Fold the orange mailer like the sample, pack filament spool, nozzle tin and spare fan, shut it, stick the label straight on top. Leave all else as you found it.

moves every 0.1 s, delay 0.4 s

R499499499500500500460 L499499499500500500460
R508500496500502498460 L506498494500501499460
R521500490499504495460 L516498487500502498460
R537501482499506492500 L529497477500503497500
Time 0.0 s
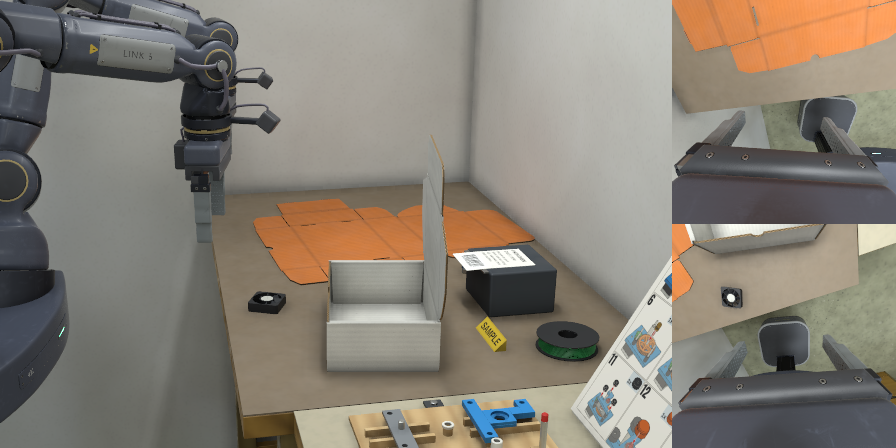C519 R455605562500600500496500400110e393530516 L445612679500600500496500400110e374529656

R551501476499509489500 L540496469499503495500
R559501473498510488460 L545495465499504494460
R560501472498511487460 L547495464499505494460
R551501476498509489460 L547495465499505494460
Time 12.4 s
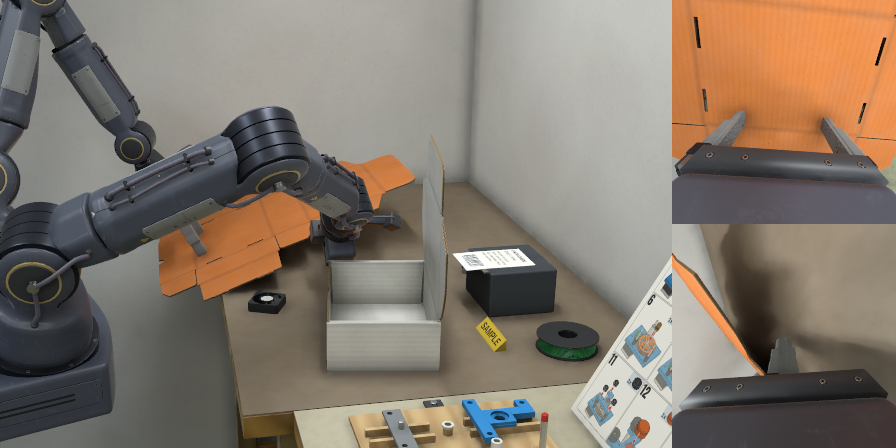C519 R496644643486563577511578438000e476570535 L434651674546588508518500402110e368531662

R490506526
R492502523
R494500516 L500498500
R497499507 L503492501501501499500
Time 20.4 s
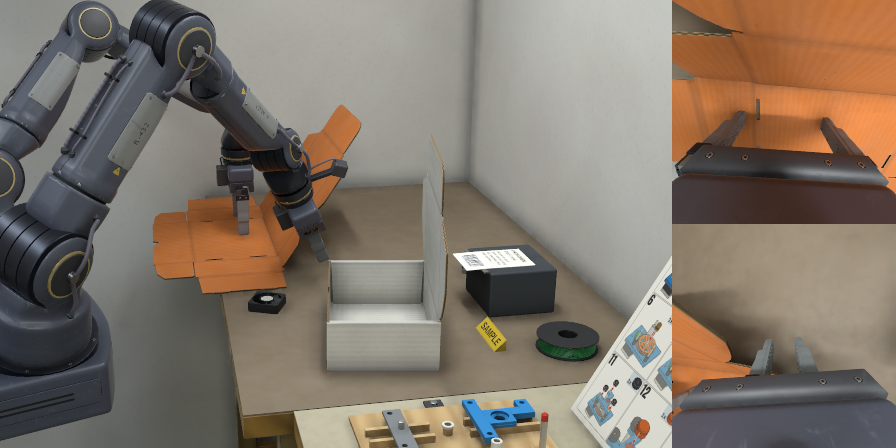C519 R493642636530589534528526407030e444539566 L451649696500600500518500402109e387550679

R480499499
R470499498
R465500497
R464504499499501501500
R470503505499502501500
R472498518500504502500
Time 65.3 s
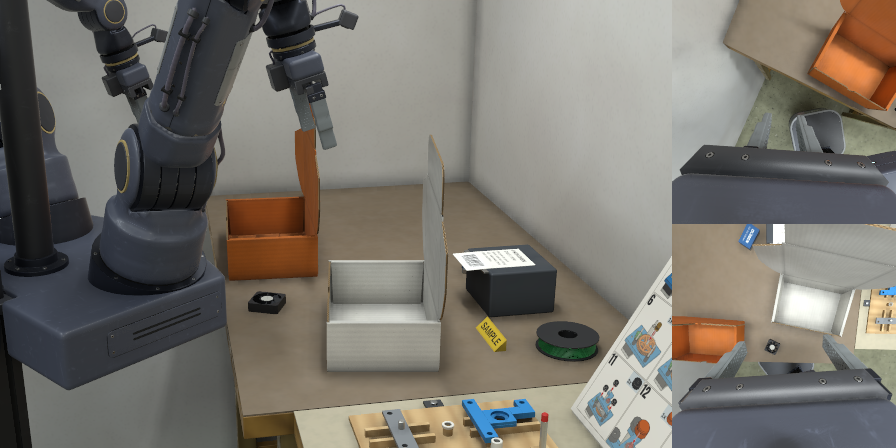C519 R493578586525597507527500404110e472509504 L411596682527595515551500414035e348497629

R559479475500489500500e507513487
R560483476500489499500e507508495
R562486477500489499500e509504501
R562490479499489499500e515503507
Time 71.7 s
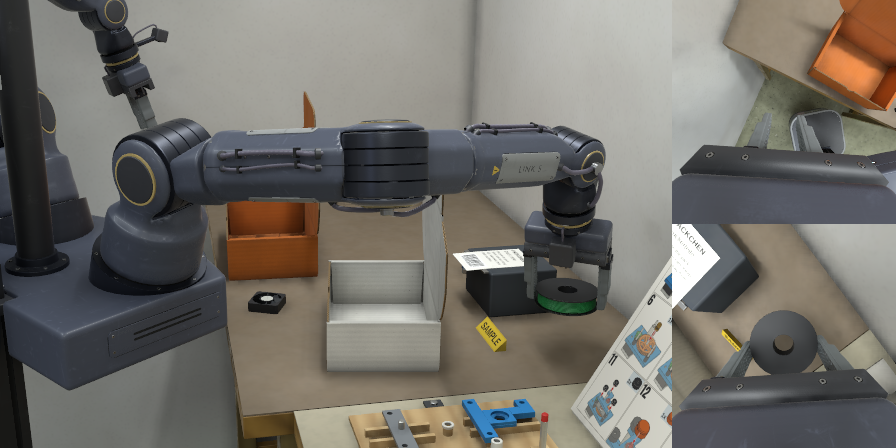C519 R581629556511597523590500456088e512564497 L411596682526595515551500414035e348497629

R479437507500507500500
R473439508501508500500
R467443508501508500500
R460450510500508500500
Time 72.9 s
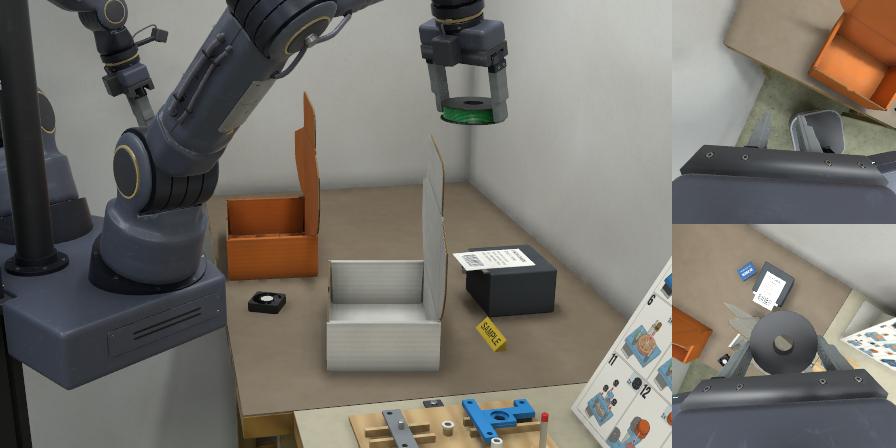C519 R543564567519597517568499427088e484520498 L411596682526595515551500414035e348497629

R442514524500508500500e496494505
R444519527501508501500e497489512
R448524528501507501500e496483520
R453529530501507501500e493477530
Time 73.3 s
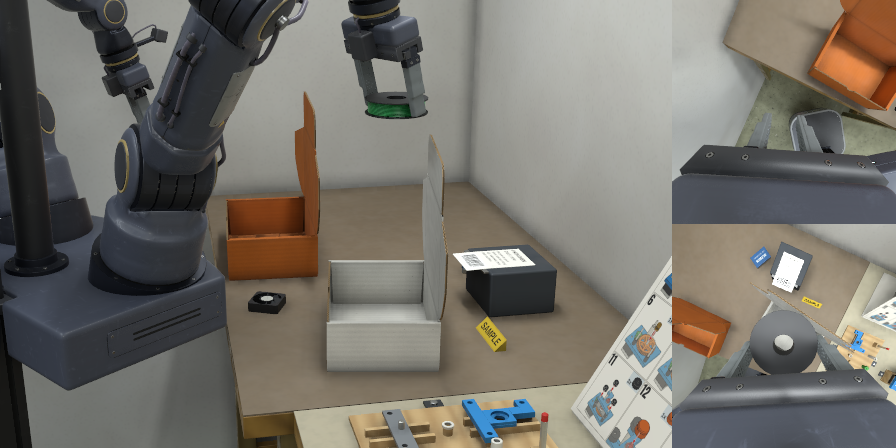C519 R517565575521597515559499420088e474517495 L411596682526595515551500414035e348497629

R455534532501508500500e489472541
R460538535501508500500e482468553
R466541537501508500500
R471541541501508501500
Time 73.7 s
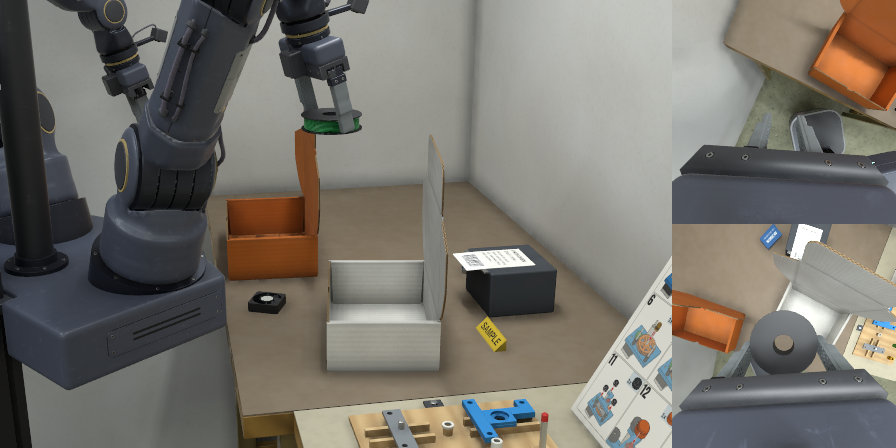C519 R494574586523597512550499414088e472512500 L411596682526595515551500414035e348497629

R475540544502507501500
R479537547502507500500
R482535550502508500500
R485531554501508500500
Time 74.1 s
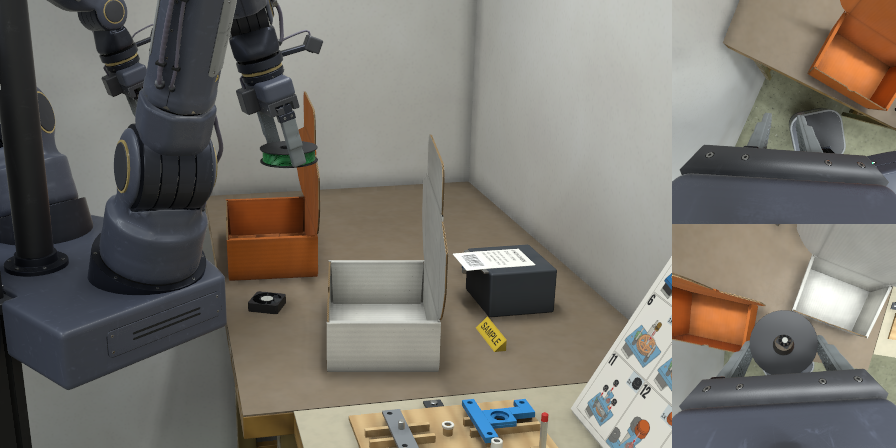C519 R479591601524597509539498408088e464499523 L411596682526595516551500414035e348497629

R488529557501507500500
R491527558502507500500
R493525560502507500500
R494522560502507500500
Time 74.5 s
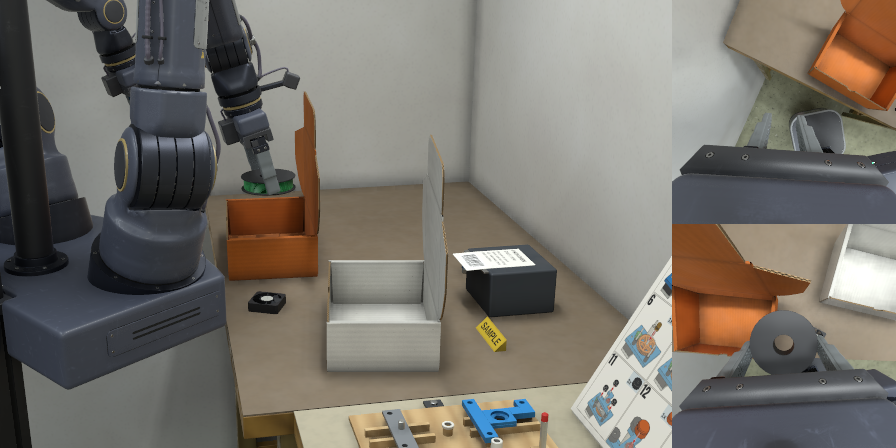C519 R470607621525597506528499404088e449494558 L411596682527595515551500414035e348497629

R496523559502507500500
R500534545502505500500
R503545529501503500500
R504548515
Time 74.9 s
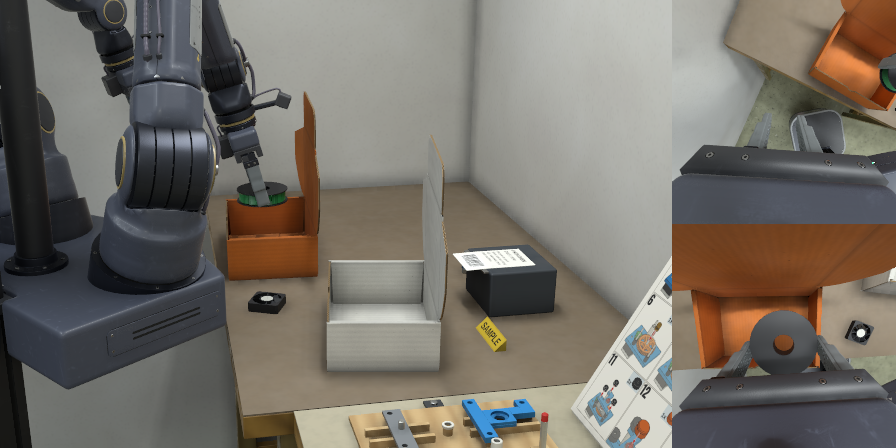C519 R466619645525597503517499401088e442504587 L411596682527595515551500414035e348497629

R504543506
R503529501
R501516500502500500511
R500506500
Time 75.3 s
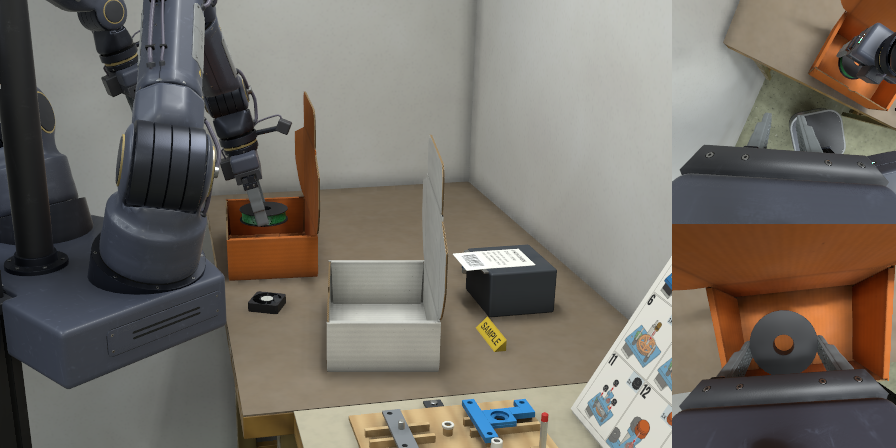C519 R465636662525597501510498400088e440520607 L411596682527595515551500414035e348497629

R501501499
R501499499
hold
hold
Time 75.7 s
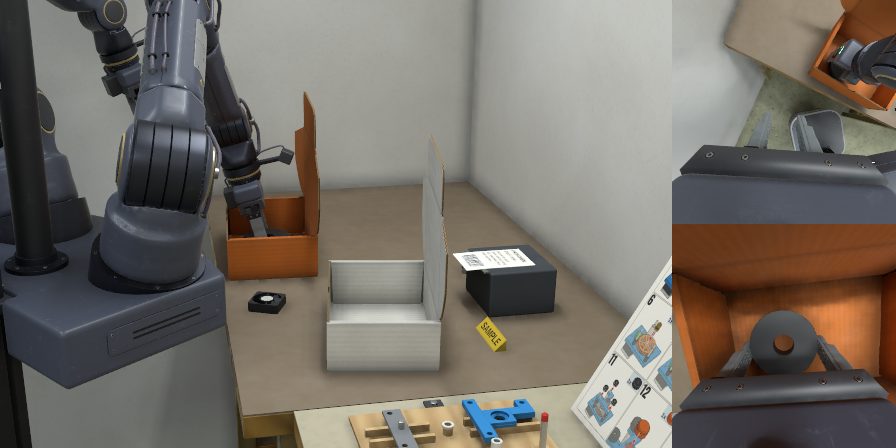C519 R466648663525597502510500400088e439529614 L411596682527595515551500414035e348497629

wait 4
R501500498
hold
hold
hold
R498484499
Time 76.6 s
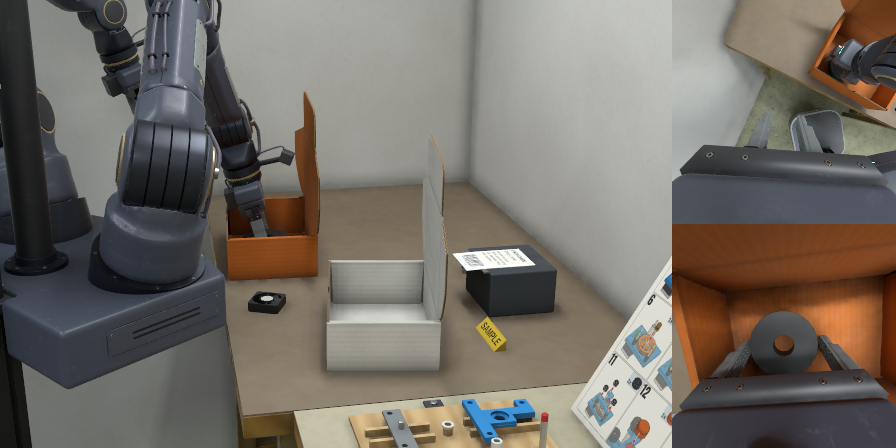C519 R466648663526597503510500400099e439529614 L411596682527595515551500414035e348497629

R496467499500500500474
R495451498
R494441496
R495434494500502500500
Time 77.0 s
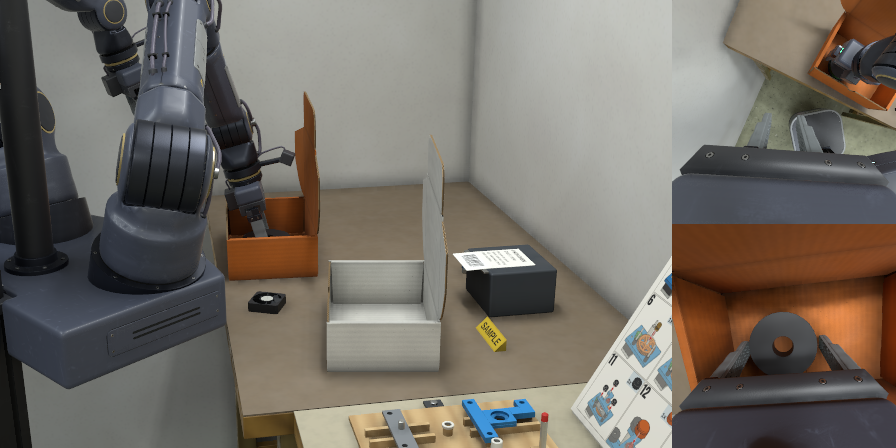C519 R466648662526597502510500400099e439530614 L411597682527595515551500414035e348497629

R497433491499503500500
R500434490499504500500
R504434489500504499500
R509437487500504499500
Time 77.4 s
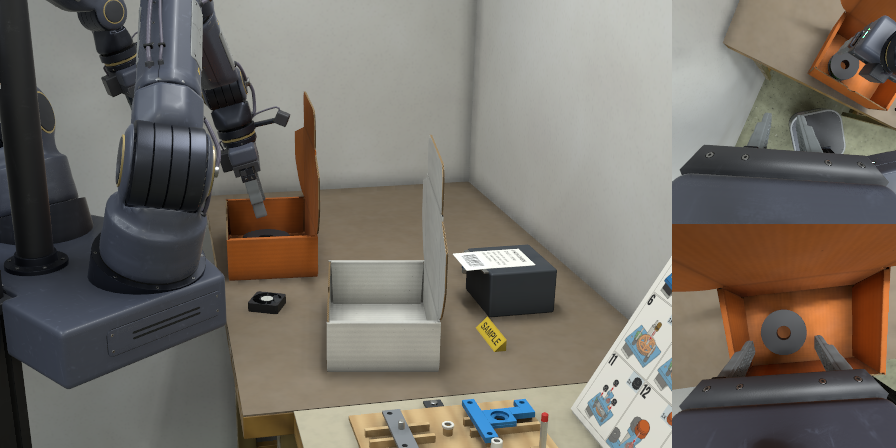C519 R464626662525597503510500400079e439518605 L411597682527595515551500414035e348497629

R514438487500505500500
R523440487500505500500
R531443486500504500500
R540453485499504500500
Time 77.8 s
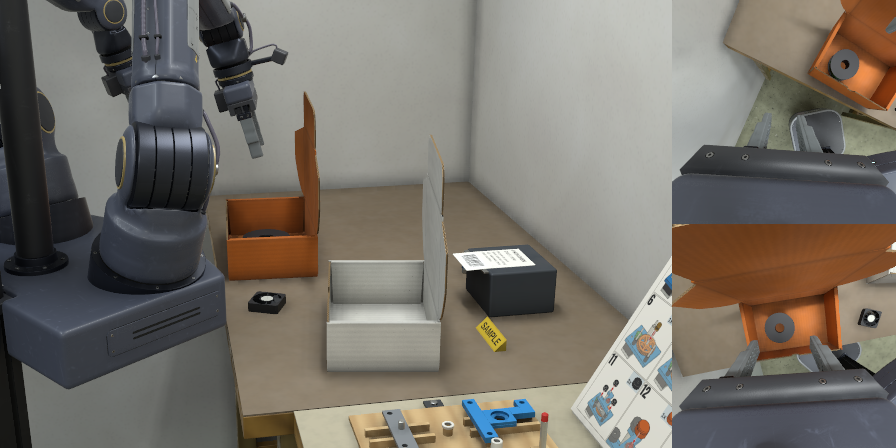C519 R465598658526597501504500400073e440506590 L411596682527595515551500414035e348497629

R549459485499504500500
R556470485500504500500
R561480486500505499500
R563493487500505499500
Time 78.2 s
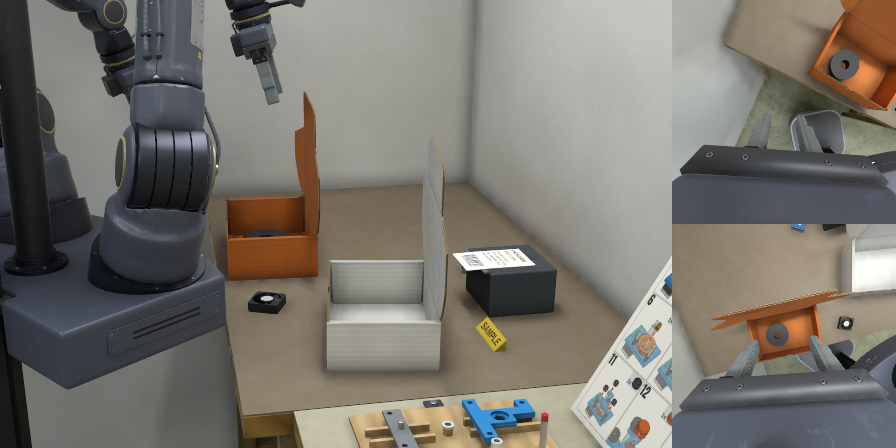C519 R475574653526597500498500400073e444500579 L411596682527595515551500414035e348497629

R562503488500504500500
R562513488500504500500
R560522488500504499500
R555531488500504499500
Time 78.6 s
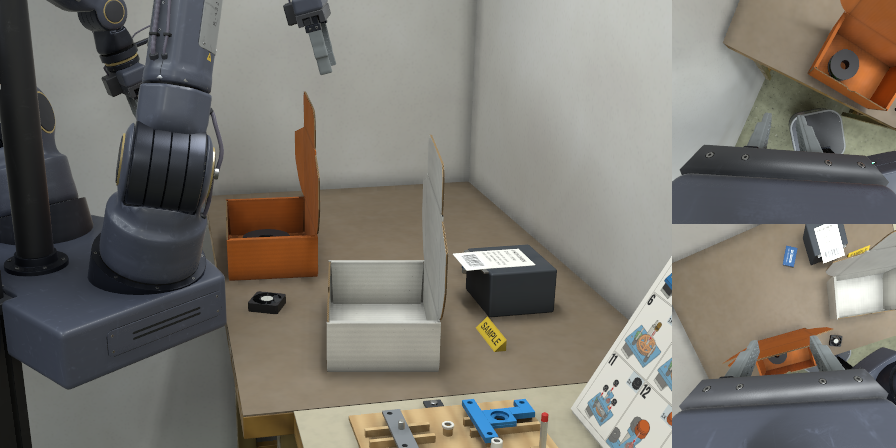C519 R500562647526597498491500400073e453500576 L411596682527595515551500414035e348497629

R550538488500504500500
R545545488501504500500
R541550489501504499500
R535553490500504499500
